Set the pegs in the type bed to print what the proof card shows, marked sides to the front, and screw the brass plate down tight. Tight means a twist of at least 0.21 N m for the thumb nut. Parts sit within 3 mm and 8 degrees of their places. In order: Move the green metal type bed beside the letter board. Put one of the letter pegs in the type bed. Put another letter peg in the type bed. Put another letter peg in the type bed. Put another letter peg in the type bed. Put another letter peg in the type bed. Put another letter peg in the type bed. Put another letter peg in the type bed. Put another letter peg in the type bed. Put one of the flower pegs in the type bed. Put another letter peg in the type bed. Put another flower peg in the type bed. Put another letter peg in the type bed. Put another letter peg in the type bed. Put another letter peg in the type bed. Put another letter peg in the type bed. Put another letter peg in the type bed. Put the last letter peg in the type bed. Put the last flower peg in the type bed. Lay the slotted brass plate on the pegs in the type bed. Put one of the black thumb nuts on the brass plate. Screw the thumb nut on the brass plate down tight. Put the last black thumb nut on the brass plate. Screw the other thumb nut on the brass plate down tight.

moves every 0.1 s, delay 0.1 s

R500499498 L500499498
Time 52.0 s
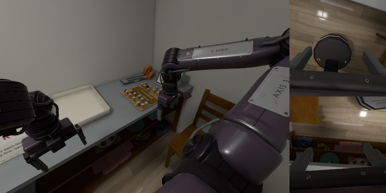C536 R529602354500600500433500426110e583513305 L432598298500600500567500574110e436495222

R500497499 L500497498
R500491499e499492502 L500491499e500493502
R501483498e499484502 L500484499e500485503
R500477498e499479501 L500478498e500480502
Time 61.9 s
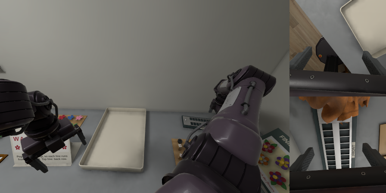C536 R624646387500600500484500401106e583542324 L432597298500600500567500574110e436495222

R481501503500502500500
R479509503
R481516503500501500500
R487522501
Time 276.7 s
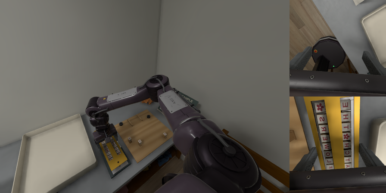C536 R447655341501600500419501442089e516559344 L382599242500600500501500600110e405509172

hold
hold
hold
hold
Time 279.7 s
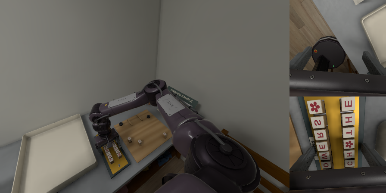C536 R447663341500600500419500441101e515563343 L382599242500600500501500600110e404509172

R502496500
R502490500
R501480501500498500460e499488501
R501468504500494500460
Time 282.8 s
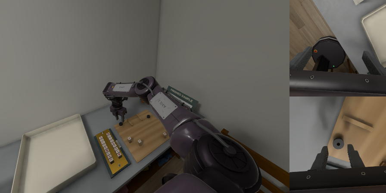C536 R456657390500600500589500455041e506559340 L382598242500600500501500600110e404508172

R502516498500497500500e492515494
R502512498
R501508498
R501505498
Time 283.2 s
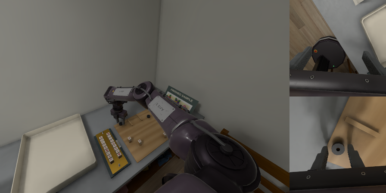C536 R456664390500600500592500460041e504565339 L382598242500600500501500600110e405508171

R501502498
hold
hold
R502499499500500500460
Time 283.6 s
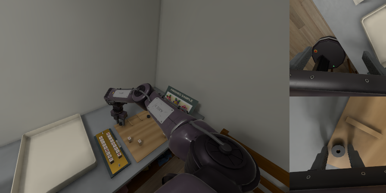C536 R456665390500600500592500460041e503565339 L382598242500600500501500600110e405508172

R502499499500500500460
R502499498500500500460
hold
R501498498
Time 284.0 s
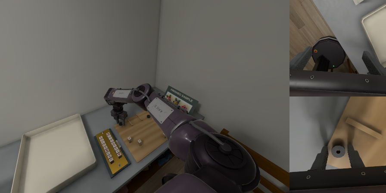C536 R456665390500600500592500460036e503565339 L382598242500600500501500600110e405508172

R501498498501500500471
hold
hold
hold
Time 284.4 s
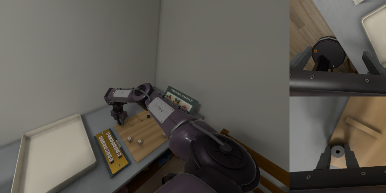C536 R456665390500600500592500460027e504565339 L382598242500600500501500600110e405508172

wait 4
R503499498
hold
R502499498
hold
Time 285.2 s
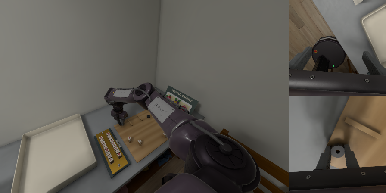C536 R456665390500600500592500460027e504565339 L382598242500600500501500600110e404508172

hold
R502493498
R502484498
R501470498500498500500
R500460497500495500500
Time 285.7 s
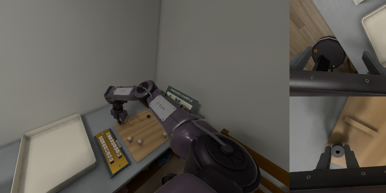C536 R456659390500600501592500461027e507560341 L382598242500600500501500600110e405508171

R497464494499487500500
R494476491499478500500
R490488489500468500500
R487495487500461500500
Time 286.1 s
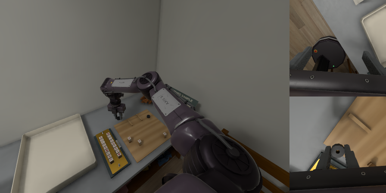C536 R453647387500600500600500492028e507552341 L382598242500600500501500600110e404508172

R486499486500458500500e487499495
R486499486500458500500e488504496
R487499486500458500500e487504494
R487500487500457500500e487503495
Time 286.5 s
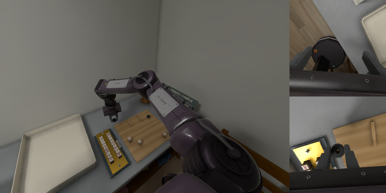C536 R447647382500600500585500553028e504552339 L382598242500600500501500600110e405508172

R486499487500457500500e485502493
R486499486500457500500e486502494
R486499486500457500500e485503492
R487500486500457500500e485503491
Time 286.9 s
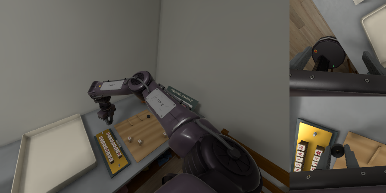C536 R440648376500600500534500594028e499552337 L382598242500600500501500600110e404508172

R487500486500457500500e486502492
R487499487500457500500e485503491
R487500487500458500500e485505492
R488503487500459500500e485506490
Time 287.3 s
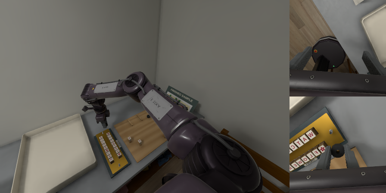C536 R433648371500600500470500595028e495552335 L382598242500600500501500600110e405508172

R489509488500464500500e485509490
R491513491500472500500e485513491
R496512495500483500500e488511494
R499508497500491500500
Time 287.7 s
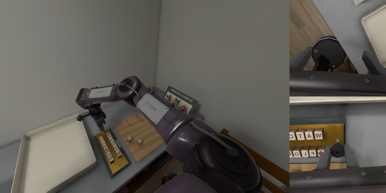C536 R429653367501600500433500574027e490555332 L382598242500600500501500600110e405508172

R501503498
hold
R502499499500500501500
hold
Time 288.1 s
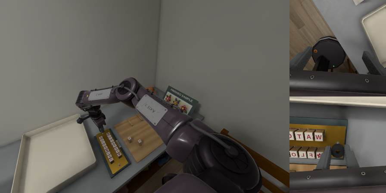C536 R429654367500600500431500572027e490555332 L382598242500600500501500600110e405508172

hold
hold
hold
R502499500
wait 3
R502501499
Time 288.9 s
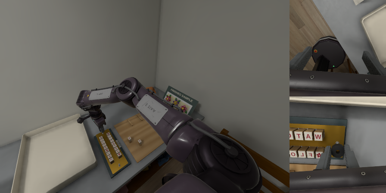C536 R429654367500600500431500572027e490555332 L382598242500600500501500600110e405508172

R502503499
R502504499
R502504499
R502504499
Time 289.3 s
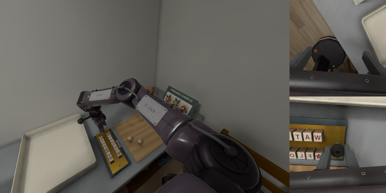C536 R429656367500600500431500572027e490557332 L382598242500600500501500600110e405508172

R502504499
R502503499
R502503499
R502503499
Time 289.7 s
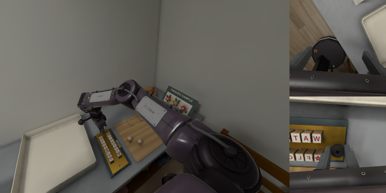C536 R429657367500600500431500572027e490558331 L382598242500600500501500600110e405508172

R502504499
R502504499
R502504499
R502503499
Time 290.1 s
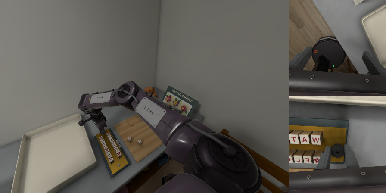C536 R429660367500600500431500572027e489559331 L382598242500600500501500600110e405508172

hold
R502500499
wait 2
R501500499500522500500
R501500499500544500500
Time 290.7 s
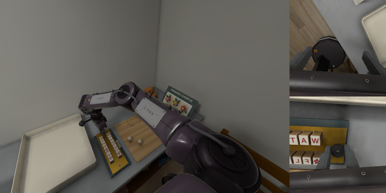C536 R429660367500600500434500575027e489560331 L382598242500600500501500600110e405508172

R502500499500552500500
R502500499500553500500
R502500498500553500500
R502500498500553501500
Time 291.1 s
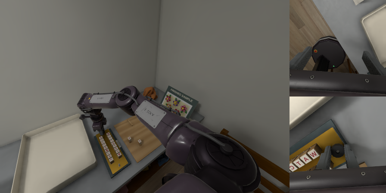C536 R429660368500600500506500600027e489565330 L382598242500600500501500600110e405508172

R502500498500552501500
R502500498500552500500
R502500497500553500500
R502500497500553501500e496506497
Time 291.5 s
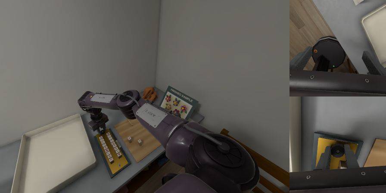C536 R429660368500600500576499565027e488569329 L382598242500600500501500600110e405508172

R501500497500552501500e496503497
R501500497500552501500e495502497
R501500497500552501500e495501498
R501500497500553501500
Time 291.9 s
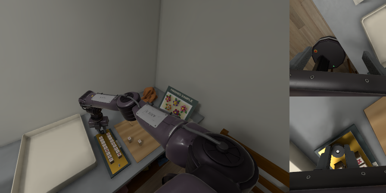C536 R429660368501600500600500491027e488569329 L382598242500600500501500600110e404508172

R501500497500553501500e496503497
R500500497500552501500e496500496
R500500497500552501500
R500500497501553501500e496503498
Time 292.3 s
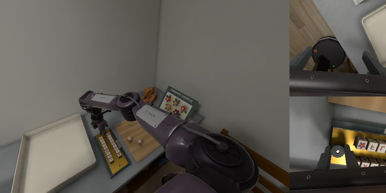C536 R429660368501600500563499422027e488569329 L382598242500600500501500600110e404508172

R500500497501553501500e497501499
R500500498501552501500e496501498
R499500498501552501500e496500497
R499500498501552501500
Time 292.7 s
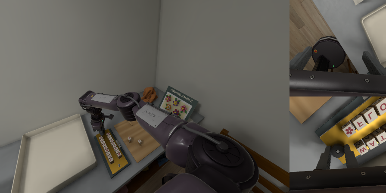C536 R429660367501600500487500401027e488569330 L382598242500600500501500600110e404508172

R499500498501552501500e495503497
R500500498500552501500e495501497
R500500499500553501500e495501497
R500500499501549500510
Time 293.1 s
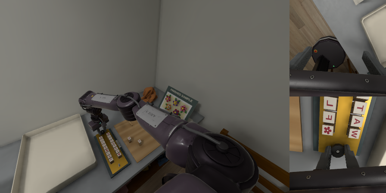C536 R429661367500600500427500432027e488569330 L382598242500600500501500600110e404508172

R500500499501530500508
R500500499500511501500
hold
hold
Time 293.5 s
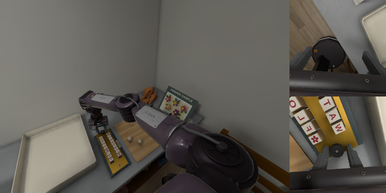C536 R429661367500600500404500474037e488570329 L382598242500600500501500600110e405508172

hold
hold
hold
hold
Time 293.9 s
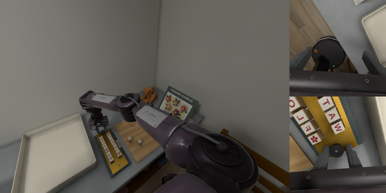C536 R428661367500600500404500473035e488570329 L382598242500600500501500600110e405508172

hold
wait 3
R503499498
R504499497
hold
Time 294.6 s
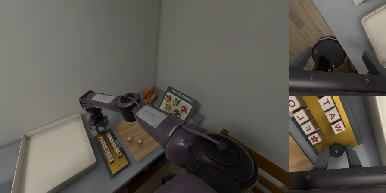C536 R429661367500600500404500473035e489570330 L382598242500600500501500600110e405508172

hold
hold
R502499498500477500500e496495497
R502499498500455500500
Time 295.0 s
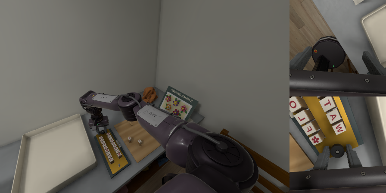C536 R429661367500600500405500469035e489569330 L382598242500600500501500600110e405508172

R502498499500448500500
R503498499500448500500
R502498498500448500500
R503499498500448500500
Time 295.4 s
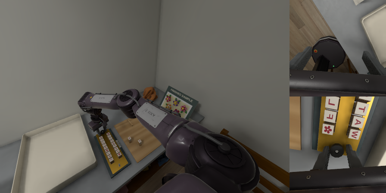C536 R429660367500600500455500411035e489565331 L382598242500600500501500600110e405508172

R502499499500447500500
R503499500500447500500
R502499498500448500500
R502499499500448500500e496499497
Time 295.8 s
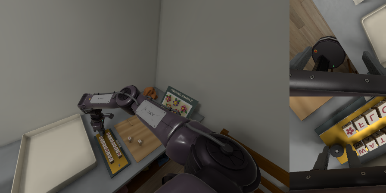C536 R429660367500600500533500406035e489562331 L382598242500600500501500600110e405508172

R501499499500448500500
R502499499500448500500e496503496
R502499499500447500500e497505497
R503500499500448500500e497504497
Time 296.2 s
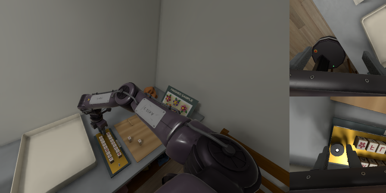C536 R429660367500600500586500449035e489561331 L382597242500600500501500600110e405508172

R502499499500448500500e497503497
R502498500500447501500e498503499
R502500498500447500500
R502499499500448500500e496502496
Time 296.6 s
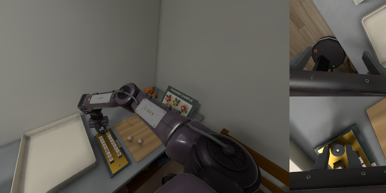C536 R429660367500600500594500535035e489560331 L382598242500600500501500600110e405508172

R501499499500447500500e496505496
R502499499500447500500e497504497
R502499499500447500500e496503497
R503499499500448500500e497504498
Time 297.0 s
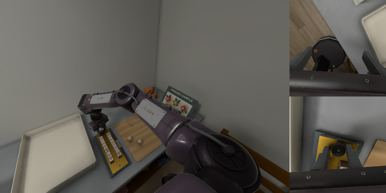C536 R429660367500600500548500588035e489561331 L382598242500600500501500600110e405508172

R502499499500448500500
R502499499500448500500e496503497
R501499499500447500500
R502500499500447500500e497503497
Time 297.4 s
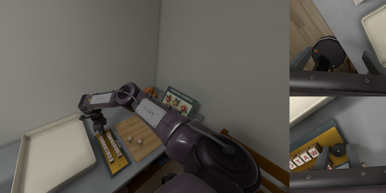C536 R429660367500600500462500593035e489561331 L382598242500600500501500600110e405508172

R502499499500447500500
R503499499500451500500
R501498499500470500500
R502499499500490500500
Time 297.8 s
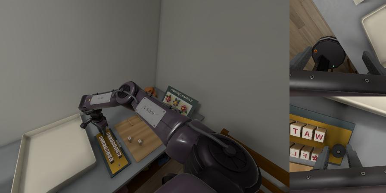C536 R429660367500600500410500543035e489558331 L382598242500600500501500600110e405508172

hold
R502499500500500500465
hold
hold
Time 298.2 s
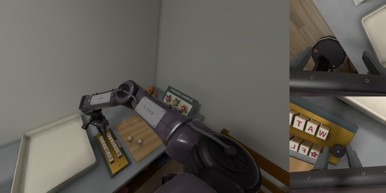C536 R429660367500600500408500539035e489558331 L382598242500600500501500600110e405508172

hold
hold
hold
hold
